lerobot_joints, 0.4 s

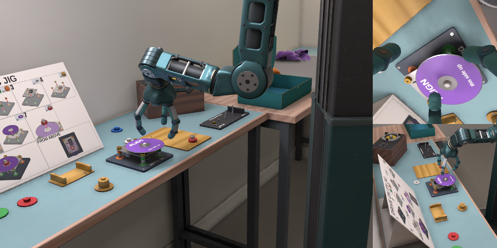R joints 18 -2 106 -45 -88 -102, 360 -186 89, 9 -14 -99, 15 98 -12, 83, tips 0 -54 152, 40 23 152, -42 24 153. Torso joints 831. Base. Camera 177 1090 543, 8 -94 -32, -100 -7 -3
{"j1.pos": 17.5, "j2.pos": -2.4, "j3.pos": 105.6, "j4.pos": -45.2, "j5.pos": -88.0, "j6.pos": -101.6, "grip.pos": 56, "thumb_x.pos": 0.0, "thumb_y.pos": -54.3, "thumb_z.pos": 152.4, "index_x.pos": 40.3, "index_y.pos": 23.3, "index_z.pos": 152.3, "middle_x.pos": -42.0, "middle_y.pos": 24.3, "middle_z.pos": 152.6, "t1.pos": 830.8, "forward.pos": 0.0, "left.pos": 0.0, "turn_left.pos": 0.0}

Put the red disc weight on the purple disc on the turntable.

{"j1.pos": 23.0, "j2.pos": -8.7, "j3.pos": 110.7, "j4.pos": -49.2, "j5.pos": -83.7, "j6.pos": -95.1, "grip.pos": 33, "thumb_x.pos": 0.0, "thumb_y.pos": -36.7, "thumb_z.pos": 152.4, "index_x.pos": 24.5, "index_y.pos": 13.9, "index_z.pos": 152.3, "middle_x.pos": -25.1, "middle_y.pos": 14.9, "middle_z.pos": 152.7, "t1.pos": 830.8, "forward.pos": 0.0, "left.pos": 0.0, "turn_left.pos": 0.0}
